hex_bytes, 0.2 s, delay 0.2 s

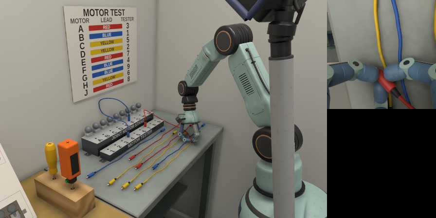R 152 584 1058, 11 94 -33, -31 34 89, 9, tips 0 -13 131, 12 5 132, -11 6 132. Base. Camera 587, 1 37 93, 100 -3 0

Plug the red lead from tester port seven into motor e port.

8067C775F800800800FFF8008137F97E37F17F381A7F37F3800800800
